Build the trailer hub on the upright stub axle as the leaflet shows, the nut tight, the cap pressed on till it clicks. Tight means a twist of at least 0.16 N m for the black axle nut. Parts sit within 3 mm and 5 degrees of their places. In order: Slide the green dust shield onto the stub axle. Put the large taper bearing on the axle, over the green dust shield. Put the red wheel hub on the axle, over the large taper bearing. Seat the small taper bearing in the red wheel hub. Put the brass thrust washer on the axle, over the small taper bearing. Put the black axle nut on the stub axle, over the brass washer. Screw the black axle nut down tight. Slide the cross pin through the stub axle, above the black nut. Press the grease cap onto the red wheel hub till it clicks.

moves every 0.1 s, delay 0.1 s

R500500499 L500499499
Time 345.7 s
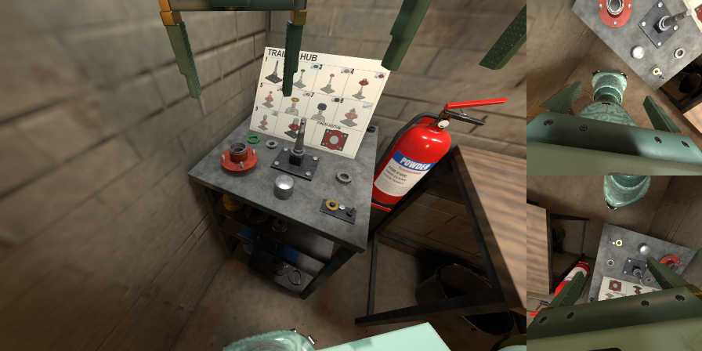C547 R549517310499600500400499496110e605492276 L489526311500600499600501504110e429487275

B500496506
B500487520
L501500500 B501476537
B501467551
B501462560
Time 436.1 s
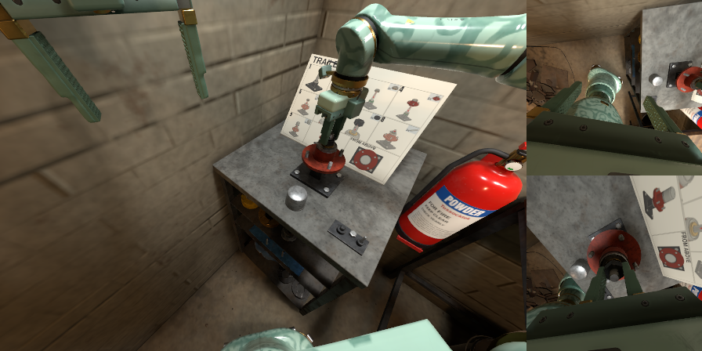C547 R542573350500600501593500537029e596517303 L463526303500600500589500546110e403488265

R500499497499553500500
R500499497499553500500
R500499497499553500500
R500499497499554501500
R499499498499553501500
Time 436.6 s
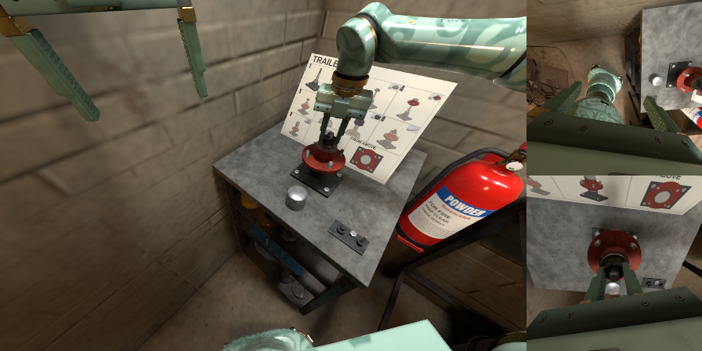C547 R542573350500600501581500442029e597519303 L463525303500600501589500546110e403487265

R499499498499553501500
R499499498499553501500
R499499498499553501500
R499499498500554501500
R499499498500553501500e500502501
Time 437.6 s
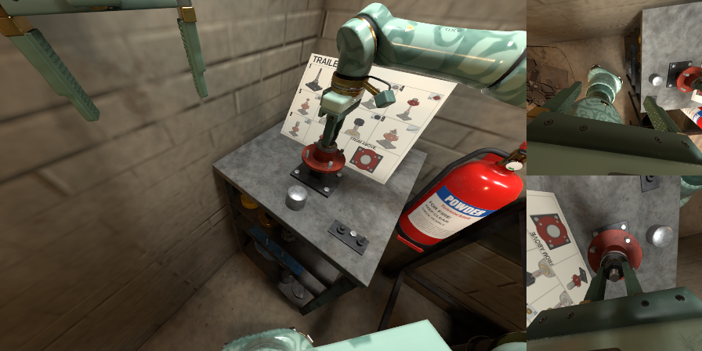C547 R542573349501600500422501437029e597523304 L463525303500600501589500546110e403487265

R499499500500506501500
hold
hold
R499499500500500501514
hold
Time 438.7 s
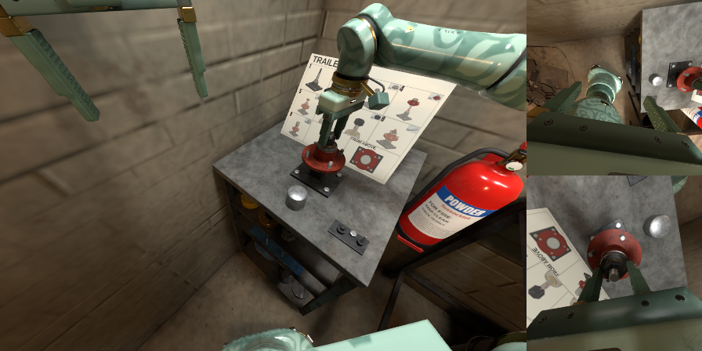C547 R542573350500600500425500434043e597523304 L463525303500600501589500546110e403487265

R500499499500459500500
R500500500501453500500
R500499500501447500500
R500499499500445500500
R500499499500445500500
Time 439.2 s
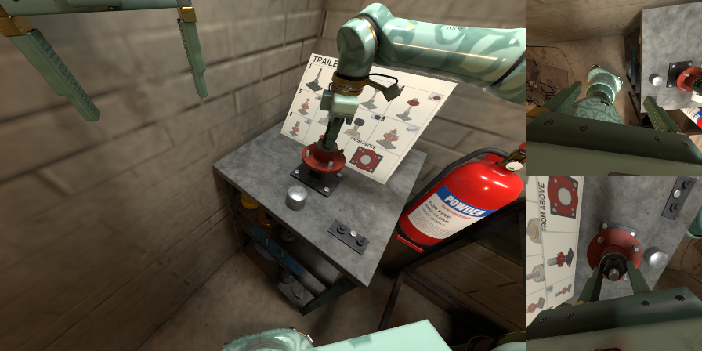C547 R542573350500600500506500400043e597521303 L463525303500600501589500546110e403487265

R500499500500446500500
R500500500501445500500
R500500499501445500500
R500499499500446500500
R500499500500446500500
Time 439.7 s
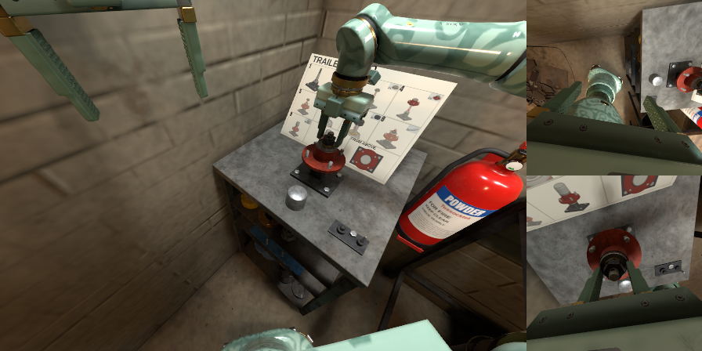C547 R542573349500600500584500445043e597518303 L463525303500600501589500546110e403487265

R500500499500445500500
R500499499500445501500e498491498
R500499499500446501500
R500499499501445500500
R500500500501445500500
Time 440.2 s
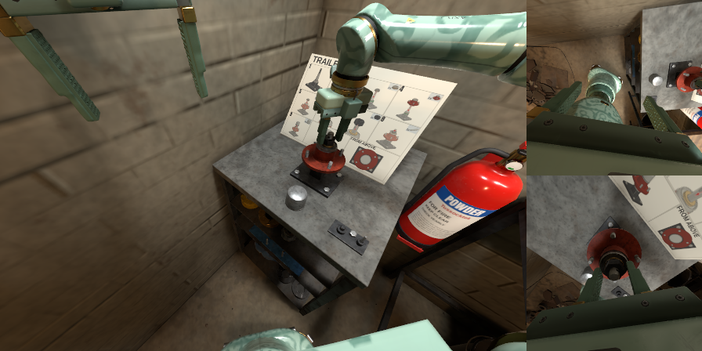C547 R542573350500600500585500553043e596515302 L463525303500600501589500546110e403487265

R500500500500446500500
R500499500500446500500
R500499499500445501500
R500499499500446501500
R500500499501446500500
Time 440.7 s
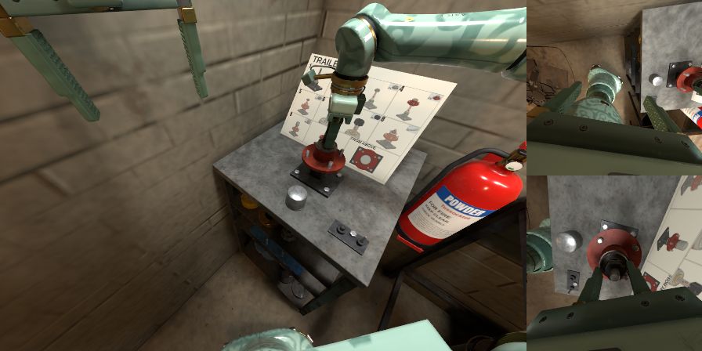C547 R542573350500600500498500600043e595514302 L463525303500600501589500546110e403488265

R500500499501446500500
R500499500500448500500
R500499500500452500500
R500499499500460500500
R500499499500470500500
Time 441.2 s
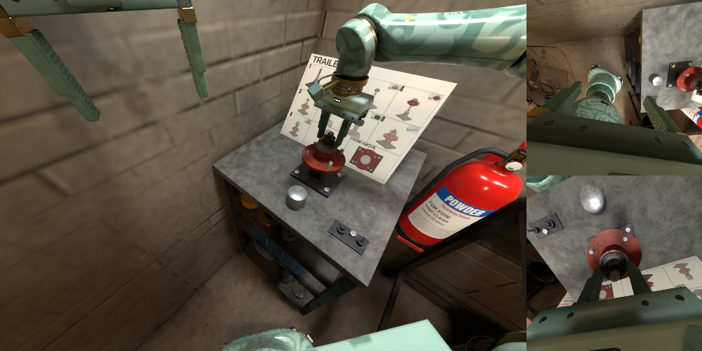C547 R542573350500600500419500559043e595513301 L463525303500600501589500546110e403487265

R500499500500482500500
R500500500500493500500
hold
R500500499500500500460
R500499499500500500460
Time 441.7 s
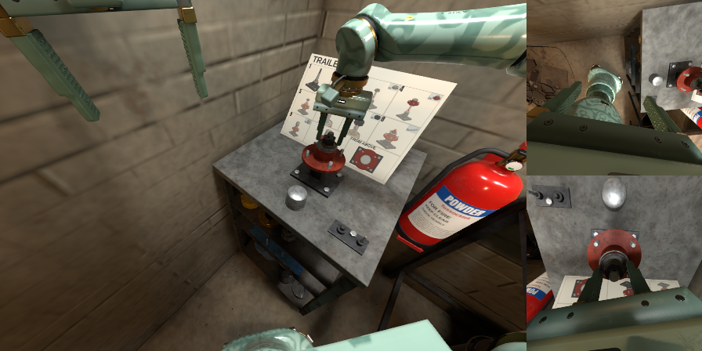C547 R542573350500600500411500545038e595512301 L463525303500600501589500546110e403488265

R500499499500500500462
hold
R500499499500501500500
R500499499500509500500
R500499499500520500500
R500499499500532500500
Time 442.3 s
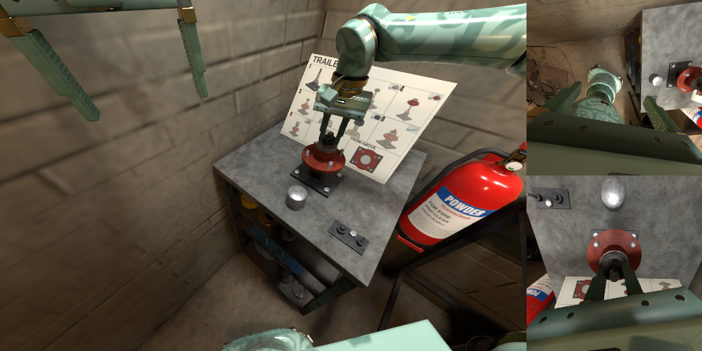C547 R542573350500600500418500558029e595513301 L463525303500600501589500546110e403487265

R500499499500541500500
R500499499500548500500e499498500
R500499499500552500500
R501499499499554500500
R501499499499554500500
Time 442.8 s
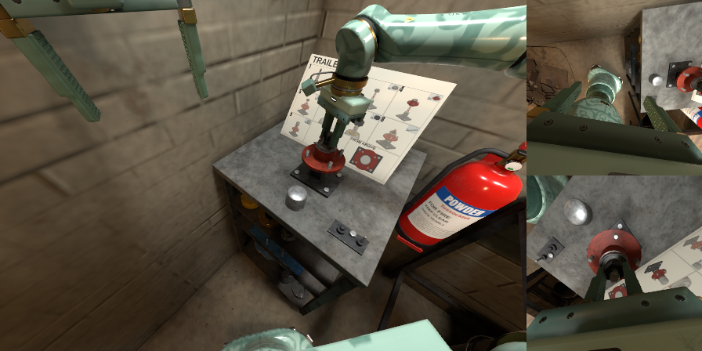C547 R542573350500600500495500600029e595514302 L463526303500600501589500546110e403488265

R501499499499555500500
R501499498499555500500
R500499498499555500500
R500499498499555500500
R500499498499555500500
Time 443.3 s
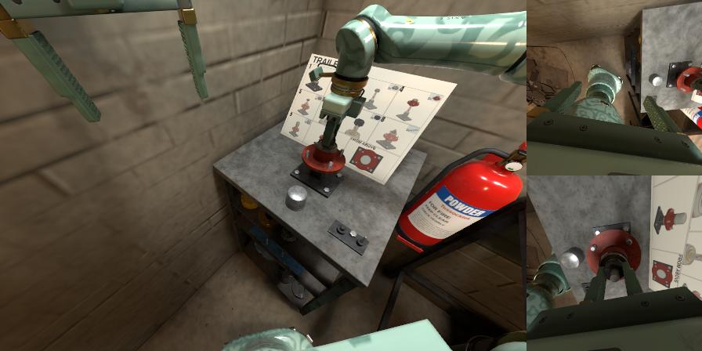C547 R542573350500600501583499555029e596516302 L463526303500600500589500546110e403488265

R500499498499554500500
R500499498499555500500
R500499497499555501500
R500499497499555501500
R500499498499554501500
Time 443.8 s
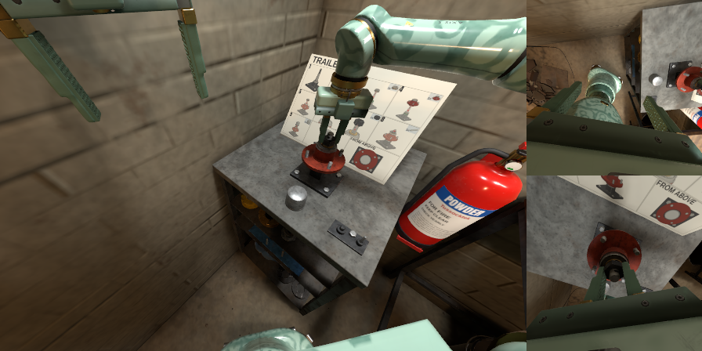C547 R542573350501600501594500466029e597518303 L463526303500600500589500546110e403488265

R499499498499554501500
R499499498499555501500e501504501
R499499498499555501500
R499499498500554501500
R499499498500552501500
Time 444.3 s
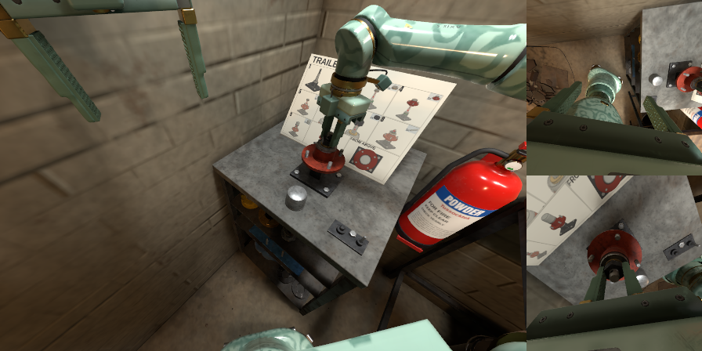C547 R542573350501600500509500400029e597521303 L463526303500600501589500546110e403488265

R499499498500548501500
R499499499500540501500
R499499499500530501500
R499499499500518501500
hold
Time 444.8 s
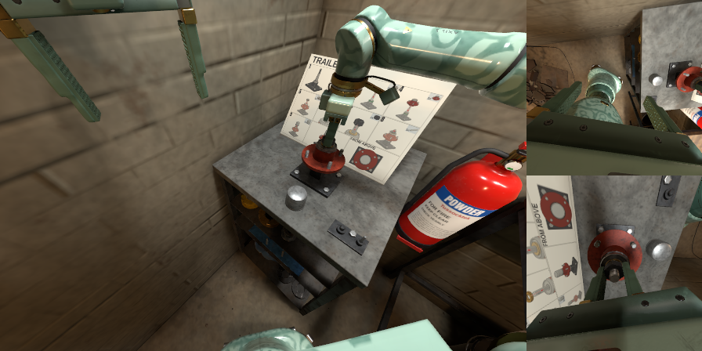C547 R542573350501600500446500416029e597523304 L463526303500600501589500546110e403488265

R499499499500501501500
hold
R499499499500500501514
hold
hold
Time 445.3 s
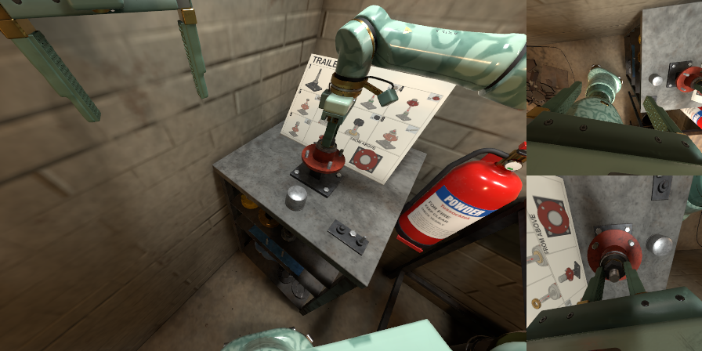C547 R542573350501600500445500416043e597523304 L463526303500600501589500546110e403488265

hold
hold
R500499500500492500500
R500499500500482500500
R500499499501472500500e499493499
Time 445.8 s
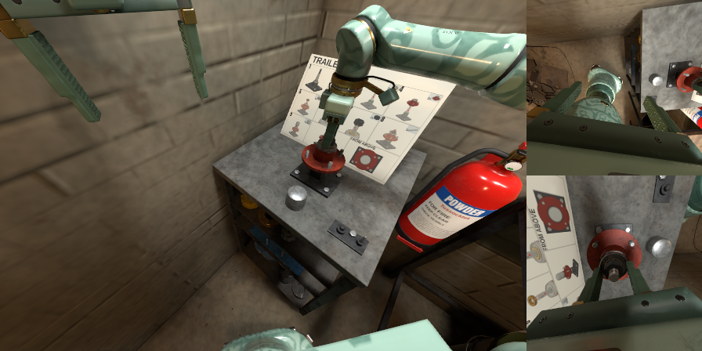C547 R542573350500600500457500410043e597523304 L463526303500600501589500546110e403488265

R500500499501463500500
R500499499500457500500
R500500500500453500500
R500500500500452500500
R500499499500451500500
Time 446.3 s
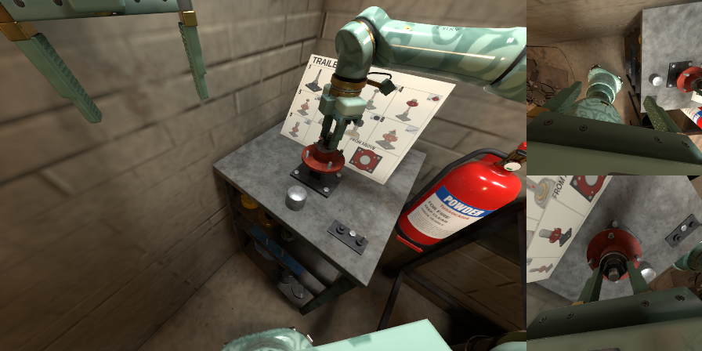C547 R542574350500600500544500410043e597520303 L463526303500600500589500546110e403488265

R500498499500451500500
R500499499500451500500
R500500500501454501500
R500500500501457501500
R500499499500465500500
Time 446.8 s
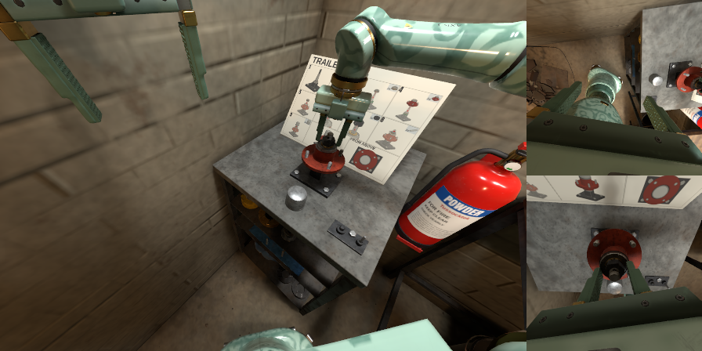C547 R542574350500600500597500475043e597519303 L463526303500600501589500546110e403488266

R500499499500473500500
R500500499500483500500
hold
R500499500
R500499500500501500460
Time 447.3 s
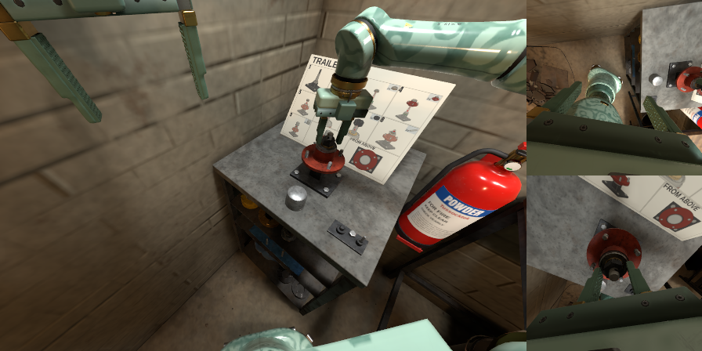C547 R542574350500600500600500495043e596518303 L463526303500600501589500546110e403488266

R500499499500500500460
R500499499500500500460
hold
R500499499500501500500
R500499499500509500500
R500499499500519500500
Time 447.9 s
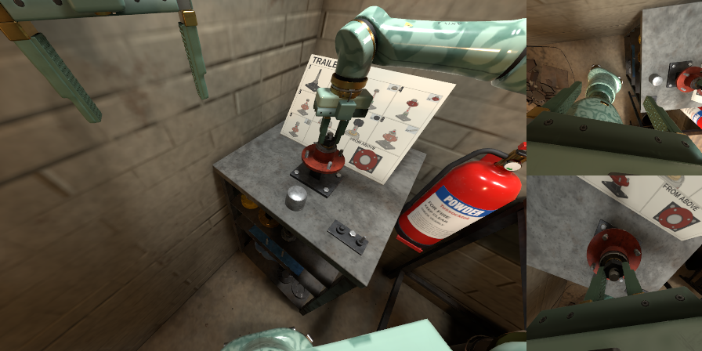C547 R542574350500600500599500489029e596518303 L463526303500600501589500546110e403488265

R500499499500530500500
R500499499500539500500
R500499499500543500500e500501500
R500499499500544500500
R500499499500543500500
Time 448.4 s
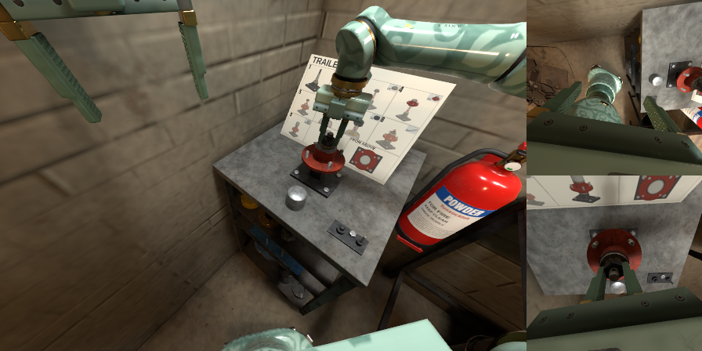C547 R542573350500600500569500427029e597519303 L463526303500600501589500546110e403488265

R500499499500539500500
R500499499499534500500
R500499499499530500500
R500499499500526500500
R501499499499523500500
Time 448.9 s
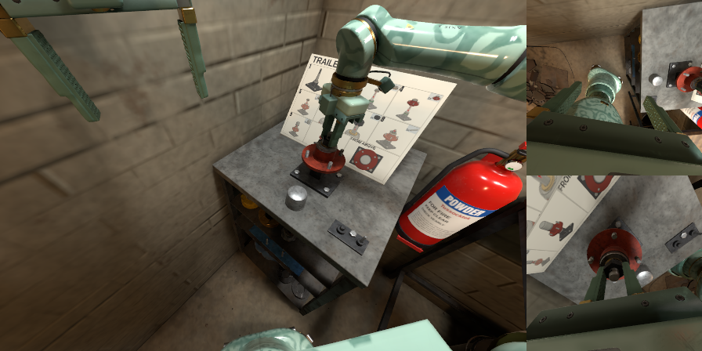C547 R542573350500600501513501401029e597521303 L463526303500600501589500546110e403488265

R501499499499520500500
R500499499499517500500
R500499499499515500500
R500499499499514500500
R501499498499512500500
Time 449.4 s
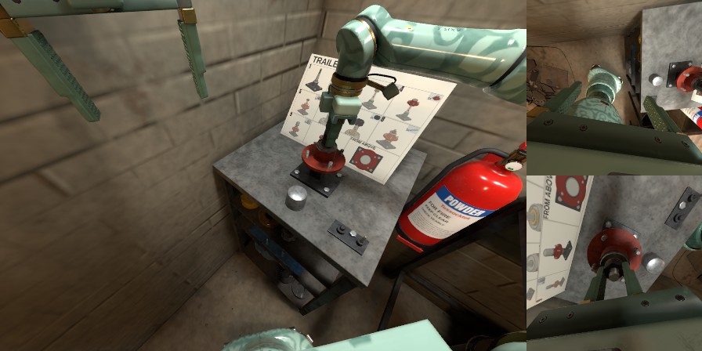C547 R542573350500600501482501402029e597522304 L463526303500600501589500546110e403488265

R501499498499511500500
R501499498499509500500
R500499498499505500500
R500499498499503500500
R500499498499503500500
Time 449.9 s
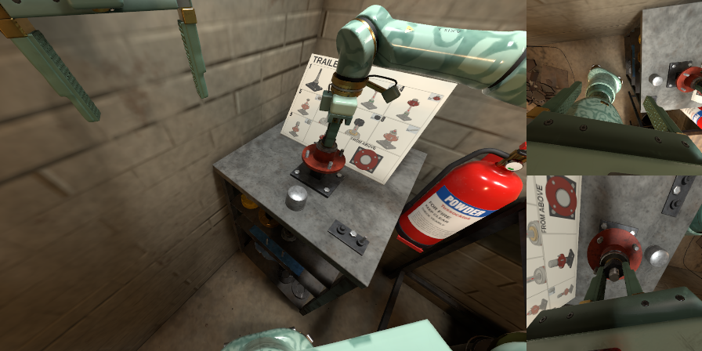C547 R542573350500600501470501405029e597522304 L463526303500600501589500546110e403488265

R500499498499503500500
R501499498499503500500
hold
R501499498499502500500
hold
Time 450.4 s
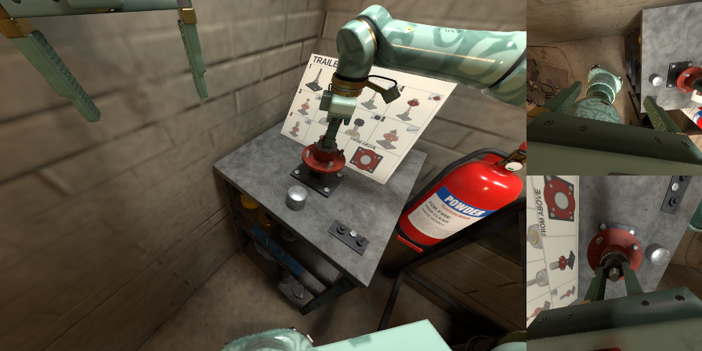C547 R542573350500600501467501406029e598523304 L463526303500600501589500546110e403488265

hold
R500499499500500500500
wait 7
R500499499500500500515
hold
hold
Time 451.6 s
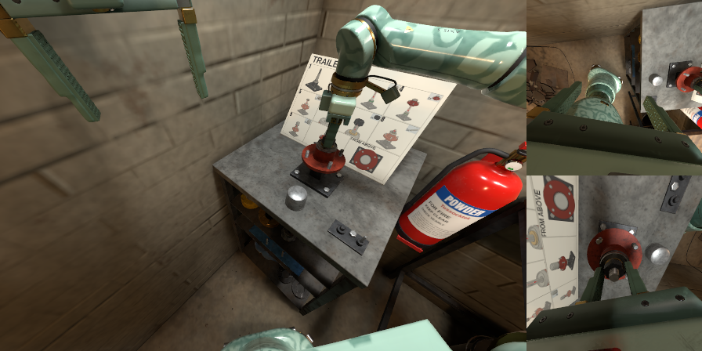C547 R542573350500600501466501406044e597523304 L463526303500600501589500546110e403488265

hold
R500499500
R500490499
R501478498499500500500
R503471493500498502500
R505469487501496505500
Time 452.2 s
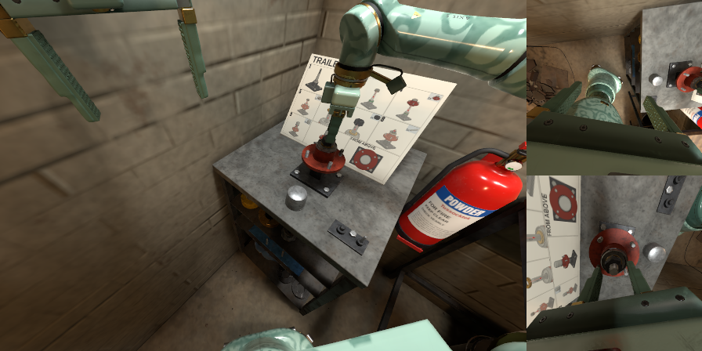C547 R543564348498600501468500405044e598519302 L463526303500600501589500546110e403488265

R509472477503493509500
R512477468503489513494
R514491462503486517500
R514508459502485519491
R515520457501484519500
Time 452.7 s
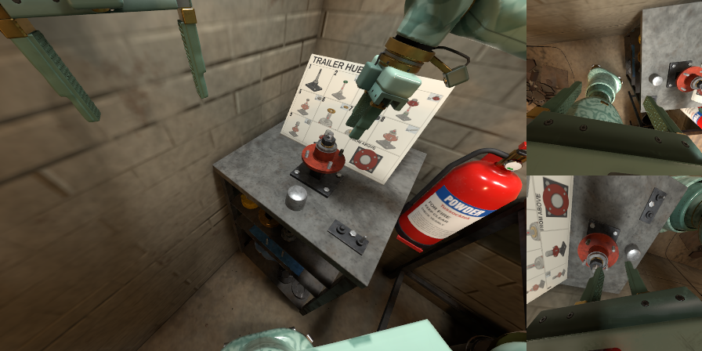C547 R549560329469595502491500400031e617526286 L463526303500600500589500546110e403488265

R514527459500485519495
R512532461499485519500
R512534461498486518500
R513535462497486517500
R513535464497486517500
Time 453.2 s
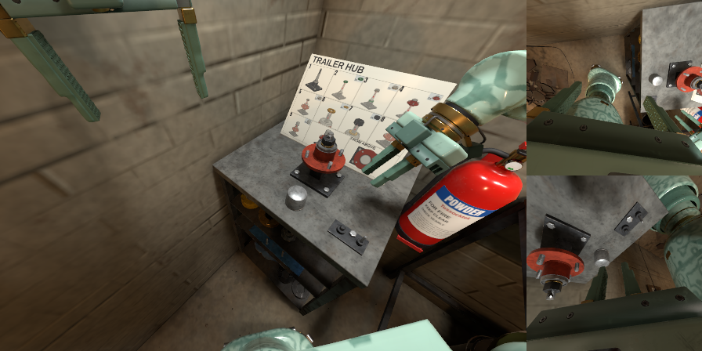C547 R555576310442581490516499401026e632539260 L463526303500600501589500546110e403488265

R511532466496487515500
R511529469496489513500
R509521477497492510500
R506514484497494507500e501505493 Le500500500
R502507492
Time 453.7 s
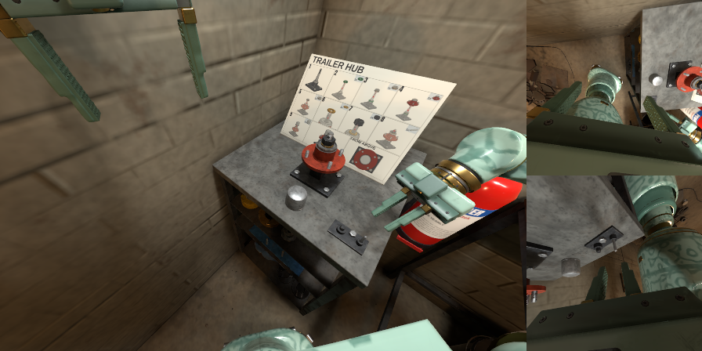C547 R560590296428565474534499406026e634542248 L463526303500600501589500546110e403488265

R500502498
hold
hold
hold
R497505498
R493512497
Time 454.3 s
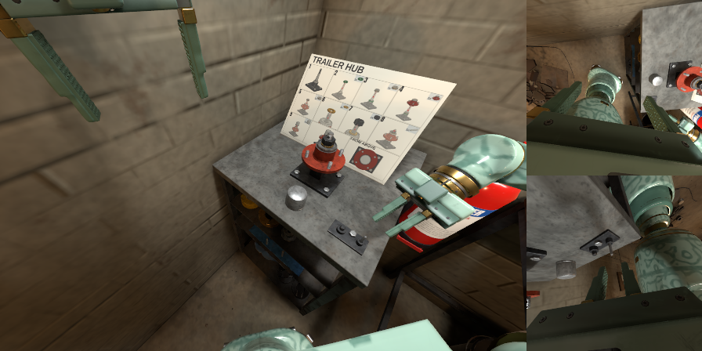C547 R560591295429565473535499406026e634542248 L463526303500600501589500546110e403488265

R490516496
R490517496
R492514497
R494509497
R497504498
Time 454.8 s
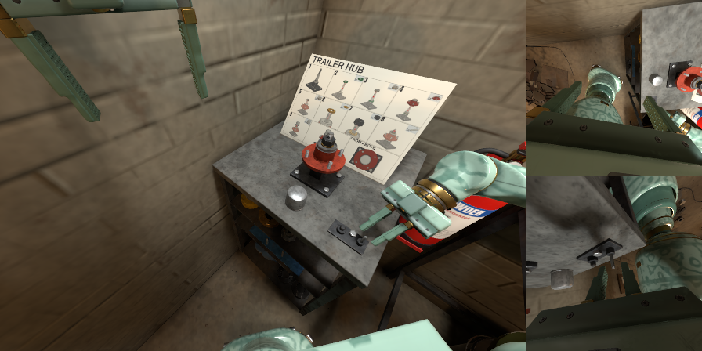C547 R555599293429565473535499406026e634542252 L463526303500600501589500546110e403488265

R499501499
hold
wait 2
R500499500500499500474
hold
hold
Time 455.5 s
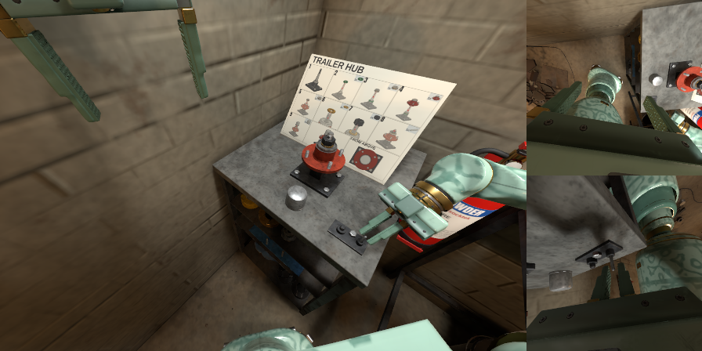C547 R555599293429565472536499407005e634542252 L463526303500600501589500546110e403488265

hold
R500495499
R500486499
R499480501501500498500
R498481504503499494500
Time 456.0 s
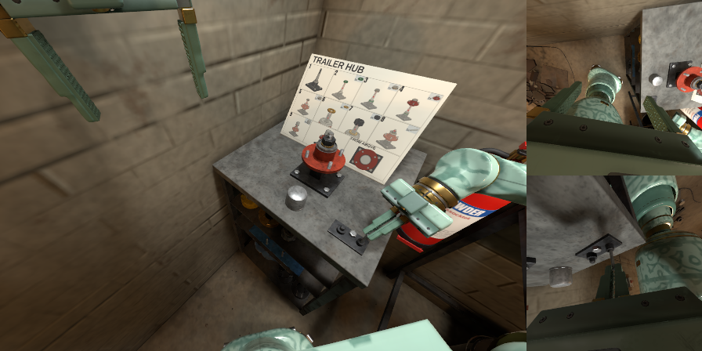C547 R555593294431567473536499407004e634542251 L463526303500600501589500546110e403488266

R496483508505496489500
R493482513507494484500
R492482517509493480500
R491482519511493478500
R490483520512493478500
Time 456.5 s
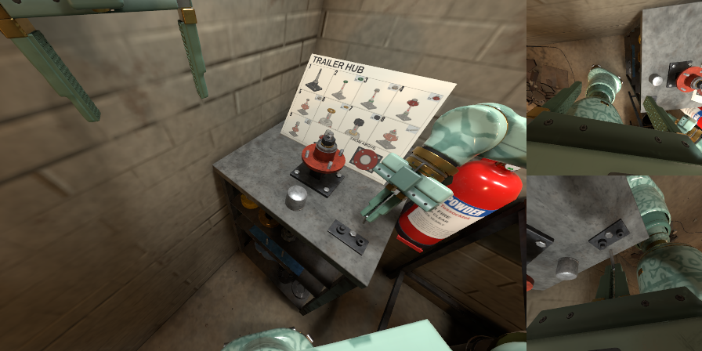C547 R551584301457587478545500411005e630539267 L463526303500600501589500546110e403488265

R490484522512493479500e476481547
R490486524512493479500e473478545
R489488525513493479500e468476543
R488490525514493480500e466476538
R487491526514493480500e464473534
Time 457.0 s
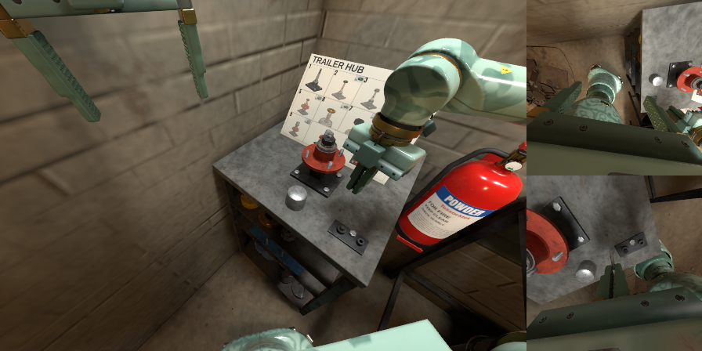C547 R545577316501600500557499418005e614527291 L463526303500600501589500546110e403488265

R486492527515493480500e460471530
R486491528516493481500
R485491529516492482500
R485491529516492482500
R486491526516493483500
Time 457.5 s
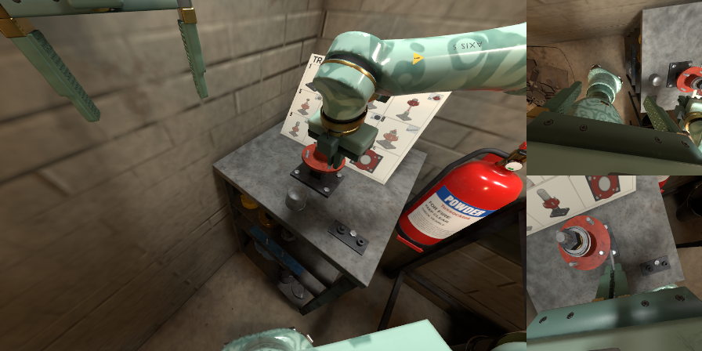C547 R537572332534589530568499426005e591512304 L463526303500600501589500546110e403488265

R487492523515494486500
R490494518512495490500
R493495512508497493500
R496497507504498496500
hold
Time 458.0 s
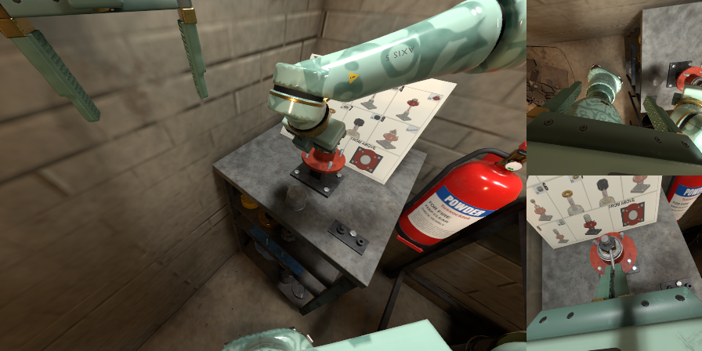C547 R533569340545577546572500431005e577506307 L463526303500600501589500546110e403488265

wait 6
R500500499
hold
hold
hold
R501500500
R502500501
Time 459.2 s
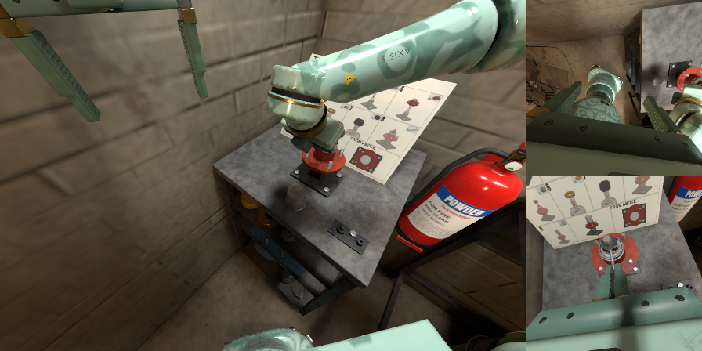C547 R533569340544577546572500431005e577506307 L463526303500600501589500546110e403488265

R502500502
R502500503
R502500502
R502500502
R502499502
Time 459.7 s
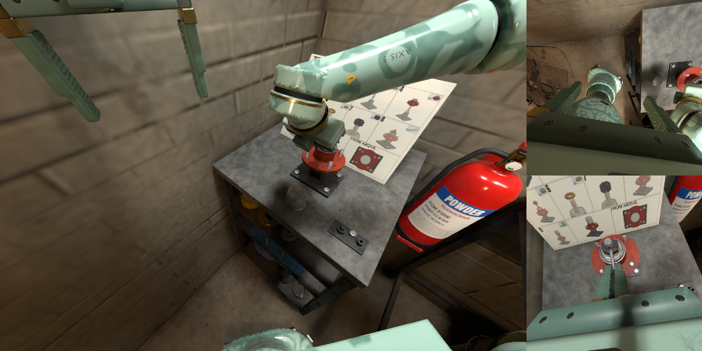C547 R534570342544577546572500431005e578506307 L463526303500600501589500546110e403488265

R502499501
R502499501
R502500501
R502500501
R502500502
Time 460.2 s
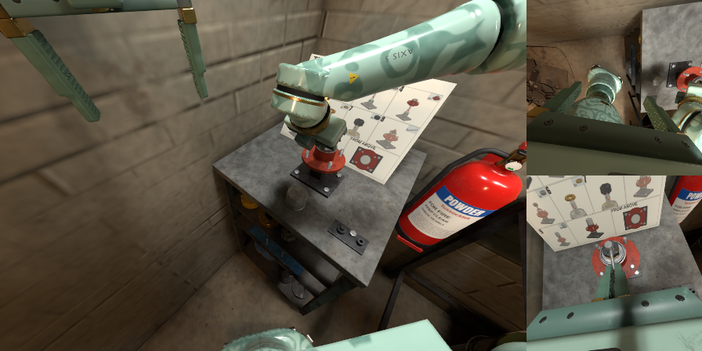C547 R535570343544577546572500431005e579506306 L463526303500600501589500546110e403488265

R502500503
R503500503
R504499503
R504499503
R504499504501500500500
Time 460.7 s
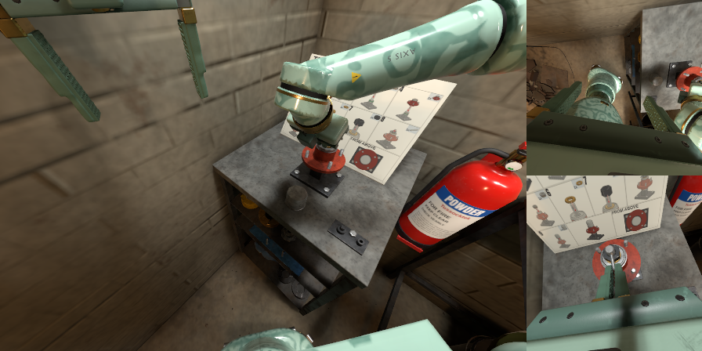C547 R537570344544577546572500431005e580507306 L463526303500600501589500546110e403488265

R504499504
R504499503
R504499503
R503500503
hold
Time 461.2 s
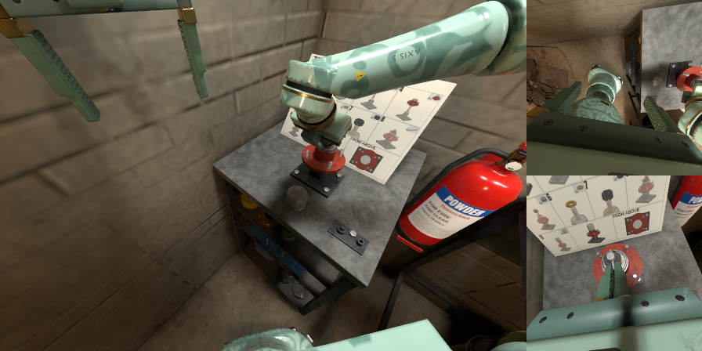C547 R539570347544577547572500431005e582507306 L463526303500600501589500546110e403488265

hold
R500499499
hold
hold
R500499500500500500512
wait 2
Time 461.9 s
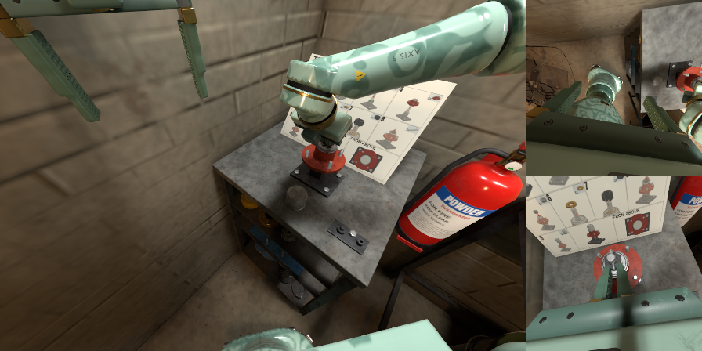C547 R539569347544577547572500431017e582507306 L463526303500600501589500546110e403488265

R500500499
R499500498
R494498493
R489498486499500500533
R484507480496500503500
R481518477493500507540
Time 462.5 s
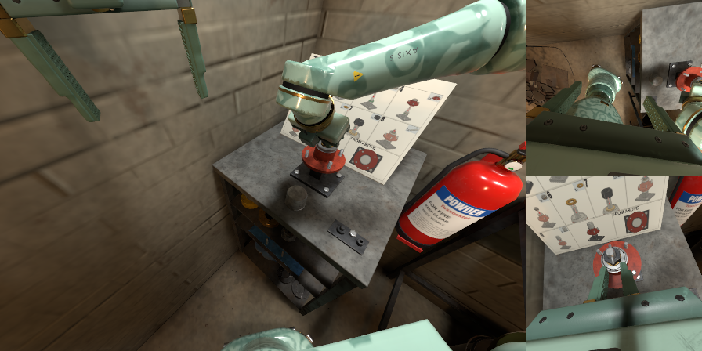C547 R535570342543578545572500431050e579507307 L463526303500600501589500546110e403488265

R479528474490500509529
R479533472488500511500
R480531473489500511500
R482527476491500509500
R487520482493500507500
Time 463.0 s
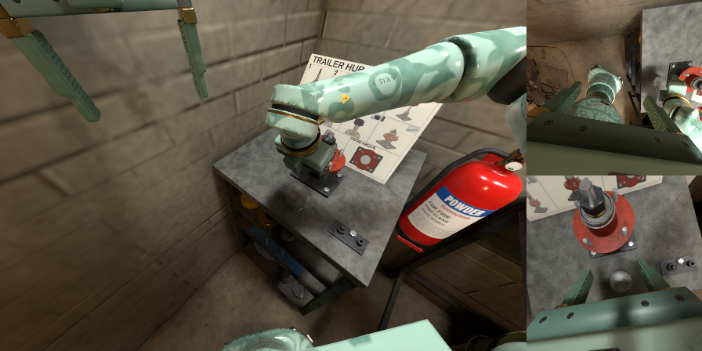C547 R524585329529591531572500431079e578521312 L463526303500600501589500546110e403488265

R492513489495500505500
R496506494
hold
hold
hold
